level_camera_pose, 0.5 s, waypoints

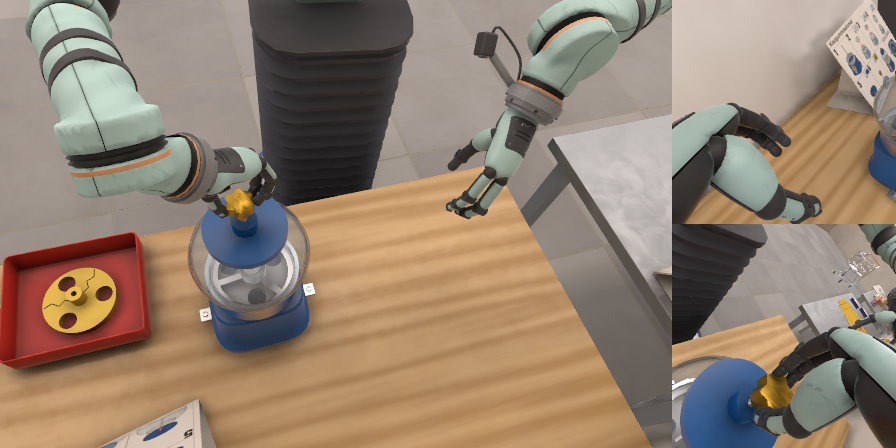R -77 481 304, 0 100 0, 81 0 58, 29, tips 13 17 105, 18 58 105, 4 59 105. L 192 482 343, -42 91 4, 9 0 100, 52, tips 13 -7 105, 18 -72 105, 4 -71 105. Camera 825, 7 86 50, 100 -8 0
R481620326500600500581500558029t500500500i500500500m500500500 L548620336458591504509500600052t500500500i500500500m500500500

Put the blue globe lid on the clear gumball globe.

R481621326500600500581500558014t502517496i500490497m500495499 L548621336458591504509500600053t500501500
